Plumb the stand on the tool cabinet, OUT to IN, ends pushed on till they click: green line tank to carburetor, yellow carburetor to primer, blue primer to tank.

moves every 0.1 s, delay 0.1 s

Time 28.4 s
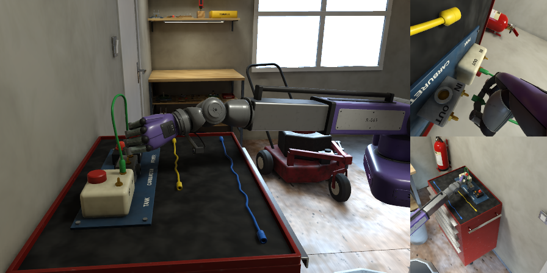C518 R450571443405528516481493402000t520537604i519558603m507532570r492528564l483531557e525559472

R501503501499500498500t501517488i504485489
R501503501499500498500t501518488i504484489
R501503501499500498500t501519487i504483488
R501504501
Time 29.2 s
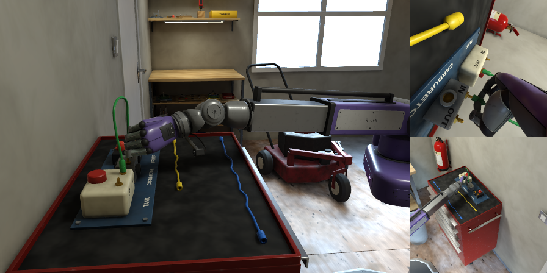C518 R450574444406531516481493402000t519537604i519557603m507532570r492528564l483531557e525560472

hold
hold
hold
hold
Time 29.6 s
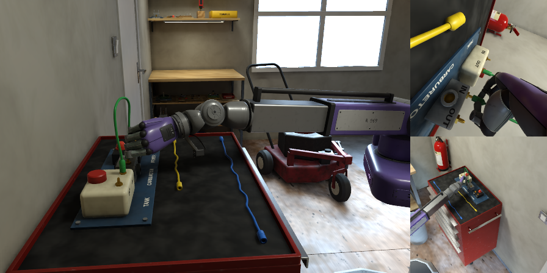C518 R450574444406531516481493402000t519537604i519557603m507532570r492528564l483531557e525560472

R501503501501500500500
R501505500
R501507500502500500500
R500508500502500499500
R500508501
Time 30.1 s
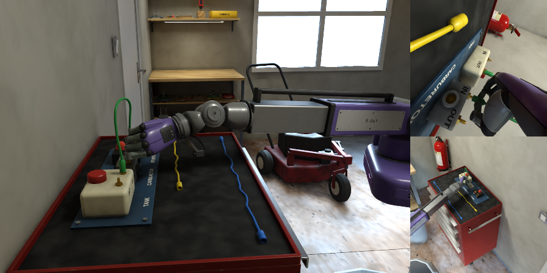C518 R450575444406531516481494402000t518537604i519557603m507532570r492528564l483531557e525561472

R500509501
hold
hold
R501505501
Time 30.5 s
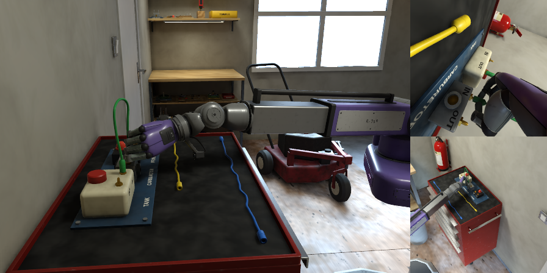C518 R450576443407531517481495402000t517537604i519557603m507532570r492528564l483531557e524561472

R501503502
R501502502
R501501502
hold
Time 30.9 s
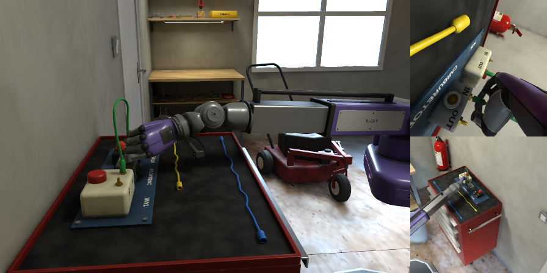C518 R450576443407532517481495402000t517537604i519557603m507532570r492528564l483531557e524561472

hold
hold
hold
hold
R501504502500500501500
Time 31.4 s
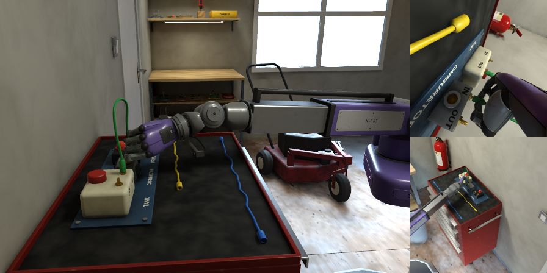C518 R450576443407532517481495402000t518537604i519557603m507532570r492528564l483531557e524561472

R501506502499500501500
R501508502
R500510501499500500500
hold
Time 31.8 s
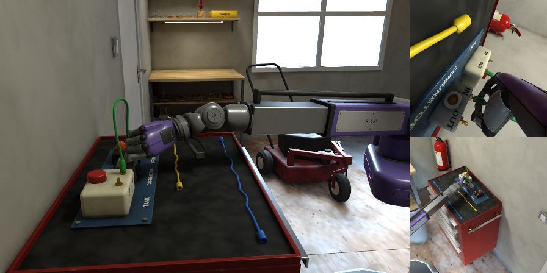C518 R450576443406531517481494402000t517537604i519558603m507532570r492528564l483531557e525562472

R499509499t503518488i504482487
R499506500
R499506501
R499505503
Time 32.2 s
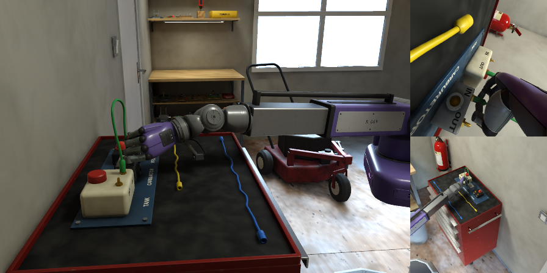C518 R450577443406531517480493402000t515537604i519557603m507532570r492528564l483531557e524563472

R499505504
R500505503
R502505502
R503505501
R503505501
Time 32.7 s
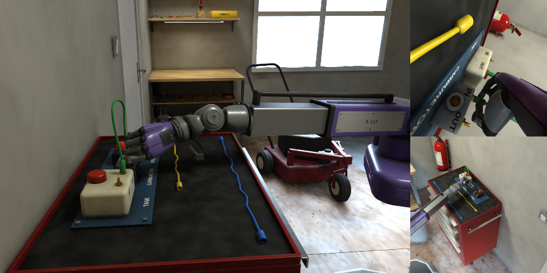C518 R450577443406531516480493402000t515538604i519558604m507532570r492528564l483531557e524563472

R503505502
R503505503
R502505504
R501505504
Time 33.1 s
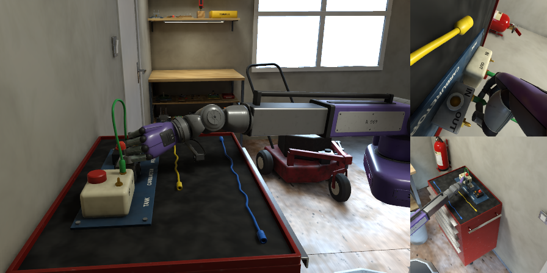C518 R450577443406531517480493402000t515538604i519558604m507532570r492528564l483531557e525563472

R501505503
R500505502
R500505501
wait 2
R501504502
R500502502
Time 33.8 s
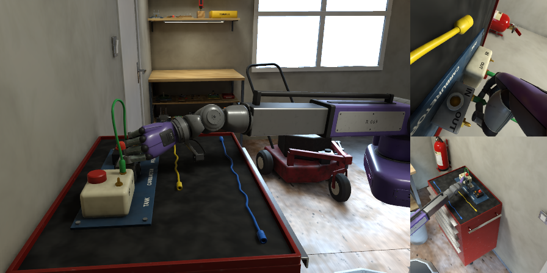C518 R450577443406531517480493402000t515538604i519558604m507532570r492528564l483531557e524563472

R500500501
R501499501
hold
hold
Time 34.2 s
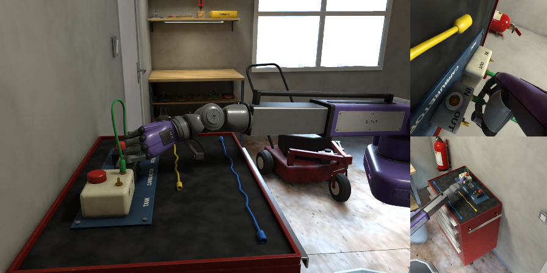C518 R450577443407531516481493402000t517537604i519558604m507532570r492528564l483531557e524562472

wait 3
R501498501
hold
R501498501
hold
hold
